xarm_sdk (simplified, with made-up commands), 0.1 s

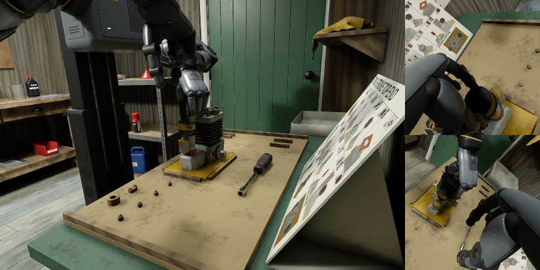R 544 -285 285, 0 0 -100, -5 100 0, 26, tips 17 17 124, 26 75 125, 6 44 75, -13 40 66. L 458 -118 164, -12 0 -99, -88 46 10, 24, tips 17 -18 123, 26 -72 125, 6 -45 63, -14 -43 56. Base. Camera 848 -650 301, -53 81 -26, 84 54 -5
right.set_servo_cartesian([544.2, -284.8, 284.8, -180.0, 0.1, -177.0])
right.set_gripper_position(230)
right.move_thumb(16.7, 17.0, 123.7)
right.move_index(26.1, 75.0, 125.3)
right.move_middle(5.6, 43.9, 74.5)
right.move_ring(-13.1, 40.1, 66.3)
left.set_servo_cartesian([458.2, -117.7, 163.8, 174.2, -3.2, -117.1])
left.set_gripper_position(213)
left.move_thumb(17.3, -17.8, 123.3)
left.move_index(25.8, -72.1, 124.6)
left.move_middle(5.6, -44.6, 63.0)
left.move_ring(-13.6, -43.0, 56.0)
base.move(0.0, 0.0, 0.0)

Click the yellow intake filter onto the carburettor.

right.set_servo_cartesian([544.2, -284.9, 284.8, -180.0, 0.1, -177.0])
right.set_gripper_position(233)
right.move_thumb(16.8, 17.1, 123.7)
right.move_index(26.2, 74.9, 125.3)
right.move_middle(5.6, 44.1, 74.9)
right.move_ring(-13.3, 40.1, 66.3)
left.set_servo_cartesian([459.0, -117.0, 167.1, 174.3, -3.3, -117.1])
left.set_gripper_position(76)
left.move_thumb(24.2, -56.8, 109.3)
left.move_index(22.8, -36.3, 110.3)
left.move_ring(-13.5, -43.1, 55.9)
